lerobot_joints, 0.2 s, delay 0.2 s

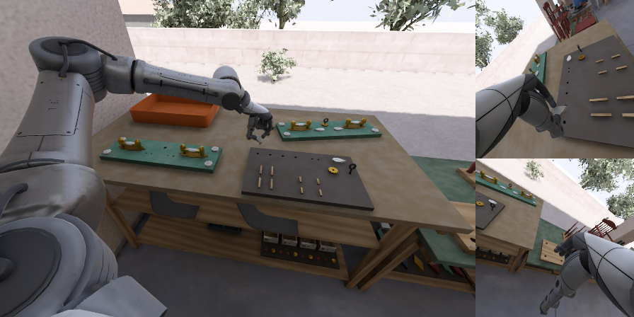R joints 16 136 -14 127 110 -36 35, 501 -451 254, 0 0 -100, 100 0 0, 104, tips 9 -10 133, 25 112 135, 7 113 135, -11 113 131. L joints 92 76 -94 110 93 -37 14, 678 263 107, 1 -1 -100, -77 64 -2, 8, tips 17 -34 122, 18 -67 124, 7 -49 68, -11 -47 60. Torso joints 571. Base. Head 29 39. Camera 128 42 482, 68 38 -63, 49 -87 0
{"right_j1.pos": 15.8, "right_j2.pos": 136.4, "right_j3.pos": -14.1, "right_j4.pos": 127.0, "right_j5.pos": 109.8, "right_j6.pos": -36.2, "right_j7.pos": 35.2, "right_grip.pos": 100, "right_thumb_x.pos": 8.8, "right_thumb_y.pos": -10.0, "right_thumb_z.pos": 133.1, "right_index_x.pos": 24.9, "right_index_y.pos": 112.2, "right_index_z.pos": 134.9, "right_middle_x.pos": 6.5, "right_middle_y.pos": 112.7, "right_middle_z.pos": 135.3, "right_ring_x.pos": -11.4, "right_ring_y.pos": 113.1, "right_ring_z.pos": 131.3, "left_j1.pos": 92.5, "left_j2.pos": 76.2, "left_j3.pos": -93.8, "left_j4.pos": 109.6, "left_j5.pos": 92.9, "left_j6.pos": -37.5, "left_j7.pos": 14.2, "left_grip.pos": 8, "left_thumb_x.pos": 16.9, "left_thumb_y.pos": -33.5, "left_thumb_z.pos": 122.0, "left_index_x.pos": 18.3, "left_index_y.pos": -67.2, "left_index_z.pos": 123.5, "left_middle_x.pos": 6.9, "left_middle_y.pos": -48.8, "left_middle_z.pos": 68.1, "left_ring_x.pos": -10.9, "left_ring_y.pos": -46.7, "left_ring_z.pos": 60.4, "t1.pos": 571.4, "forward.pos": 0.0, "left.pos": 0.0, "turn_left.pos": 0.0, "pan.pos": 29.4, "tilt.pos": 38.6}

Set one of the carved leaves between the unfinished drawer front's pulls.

{"right_j1.pos": 15.6, "right_j2.pos": 136.5, "right_j3.pos": -14.0, "right_j4.pos": 127.0, "right_j5.pos": 109.7, "right_j6.pos": -36.2, "right_j7.pos": 35.3, "right_grip.pos": 100, "right_thumb_x.pos": 8.8, "right_thumb_y.pos": -9.9, "right_thumb_z.pos": 133.1, "right_index_x.pos": 24.9, "right_index_y.pos": 112.2, "right_index_z.pos": 134.9, "right_middle_x.pos": 6.5, "right_middle_y.pos": 112.7, "right_middle_z.pos": 135.4, "right_ring_x.pos": -11.4, "right_ring_y.pos": 113.1, "right_ring_z.pos": 131.4, "left_j1.pos": 82.8, "left_j2.pos": 82.5, "left_j3.pos": -79.6, "left_j4.pos": 97.1, "left_j5.pos": 128.5, "left_j6.pos": -56.1, "left_j7.pos": -43.8, "left_grip.pos": 0, "left_thumb_x.pos": 16.9, "left_thumb_y.pos": -39.5, "left_thumb_z.pos": 120.1, "left_index_x.pos": 19.2, "left_index_y.pos": -61.2, "left_index_z.pos": 121.2, "left_middle_x.pos": 6.9, "left_middle_y.pos": -48.9, "left_middle_z.pos": 68.1, "left_ring_x.pos": -10.9, "left_ring_y.pos": -46.8, "left_ring_z.pos": 60.4, "t1.pos": 571.4, "forward.pos": 0.0, "left.pos": 0.1, "turn_left.pos": 0.0, "pan.pos": 29.3, "tilt.pos": 38.7}
